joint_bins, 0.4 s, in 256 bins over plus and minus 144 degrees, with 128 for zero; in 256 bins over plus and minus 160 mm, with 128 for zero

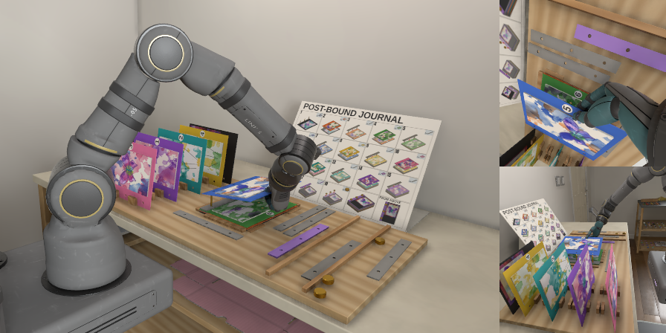R joints 30 24 -3 108 52 61 52, 488 -74 918, 47 86 -18, -2 -19 -98, 0, tips 14 36 104, 18 43 105, 7 44 104. Torso joints 489. Base. Camera -279 -631 1254, 75 60 -28, 64 -77 5

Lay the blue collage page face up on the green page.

128 129 128 128 128 128 128 0 128 128 128 128 128 128 128 128 128 128 128 128 128
